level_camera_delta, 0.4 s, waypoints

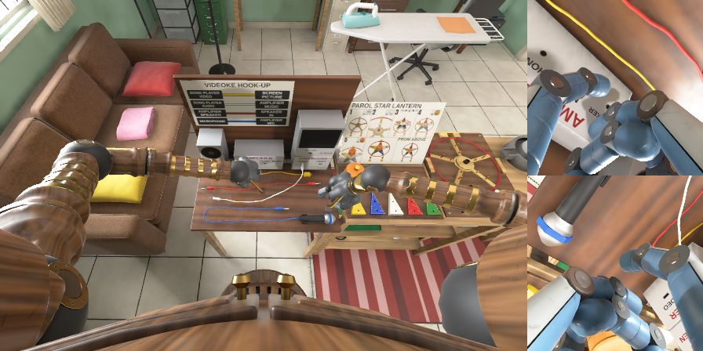R 264 848 383, -21 95 23, 8 -22 97, 0, tips 0 21 147, 20 0 178, 0 -24 107, -20 0 179. L -80 918 537, 3 87 50, 2 50 -87, 0, tips 0 -21 147, 20 0 179, 0 24 107, -20 0 179. Base. Head 0 60. Camera 1009, 0 87 49, 100 0 0

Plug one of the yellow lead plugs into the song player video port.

R425504503505466506500t500508489i500500500m500498506r500500500 L401508519508500499500t500493493i500500500m500502506r500500500 B500500500 E501500
